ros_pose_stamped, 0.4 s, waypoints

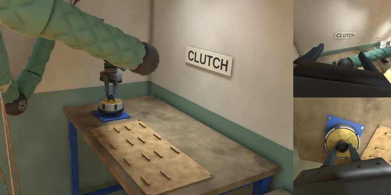R 738 266 931, 0 0 -100, 33 -94 0, 39. L 720 351 1298, 74 -65 -18, -66 -75 2, 110. Camera -54 -1024 1416, 59 74 -31, 79 -61 4
right_pose: {position: {x: 0.7376, y: 0.2661, z: 0.9305}, orientation: {x: 0.986, y: 0.170, z: -0.001, w: 0.002}}
right_gripper: {position: 0.0393}
left_pose: {position: {x: 0.7198, y: 0.3507, z: 1.2983}, orientation: {x: 0.722, y: -0.264, z: 0.596, w: 0.232}}
left_gripper: {position: 0.1100}

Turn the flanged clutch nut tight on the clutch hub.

right_pose: {position: {x: 0.7374, y: 0.2662, z: 0.9304}, orientation: {x: 0.986, y: 0.169, z: -0.001, w: 0.002}}
right_gripper: {position: 0.0003}
left_pose: {position: {x: 0.7199, y: 0.3505, z: 1.2983}, orientation: {x: 0.722, y: -0.264, z: 0.596, w: 0.233}}
